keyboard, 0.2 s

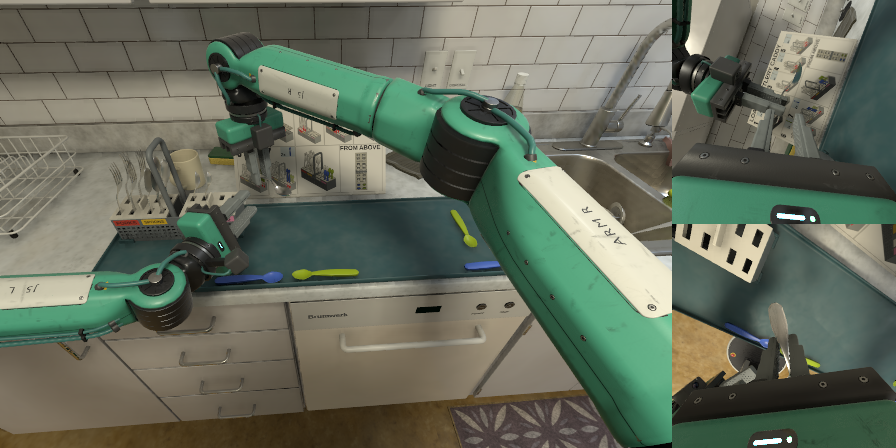R -148 340 529, 2 100 -1, 73 -1 68, 13. L -162 346 445, 34 -3 94, 20 98 -4, 25. Base. Head -3 41. Camera 1445, 0 66 75, 100 0 0

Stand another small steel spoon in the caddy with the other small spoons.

R> a10 r1 s2 q1 x7 L> d20 r2 w2 i2 e4 j7
